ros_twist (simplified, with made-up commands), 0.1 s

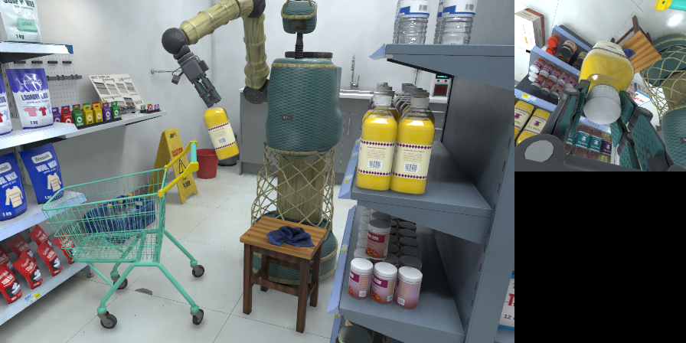R 790 -83 1055, -23 50 -84, -91 -42 0, 40. Base. Camera 1943 591 1195, -88 -37 -29, -40 92 2

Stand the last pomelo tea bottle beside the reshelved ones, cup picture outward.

twist: {linear: {x: -0.052, y: 0.234, z: 0.059}, angular: {x: 0.46, y: 0.17, z: -0.27}}
gripper: {position: 0.030}
cmd_vel: {linear: {x: 0.000, y: 0.000}, angular: {z: 0.00}}
